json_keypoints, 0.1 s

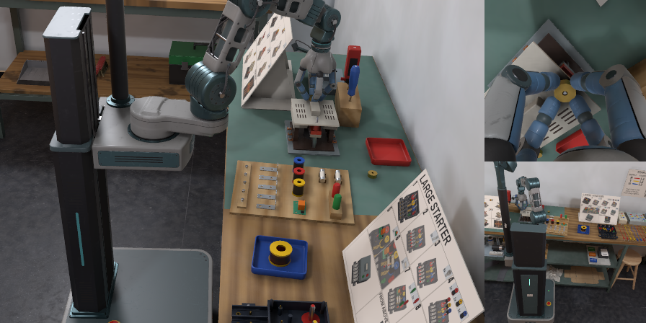R 553 156 123, -1 0 -100, 100 1 -1, 24, tips 0 -22 157, 22 0 157, 0 21 158, -22 0 156. Base. Camera 215 -1570 1017, 6 83 -55, 100 -3 6
{"arm": {"points": [554.3, 156.0, 243.0, 531.4, 156.0, 123.2, 575.4, 156.3, 122.8], "thumb": [0.0, -22.0, 157.4], "index": [22.1, 0.0, 157.0], "middle": [0.0, 20.9, 157.6], "ring": [-22.4, 0.0, 156.1]}, "base": [0.0, 0.0, 0.000]}

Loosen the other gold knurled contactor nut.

{"arm": {"points": [554.2, 155.9, 242.8, 539.9, 155.5, 122.9, 566.5, 156.7, 122.7], "thumb": [0.0, -11.8, 153.4], "index": [8.9, 0.0, 151.2], "middle": [0.0, 6.3, 150.2], "ring": [-9.8, 0.0, 150.6]}, "base": [0.1, 0.0, 0.000]}
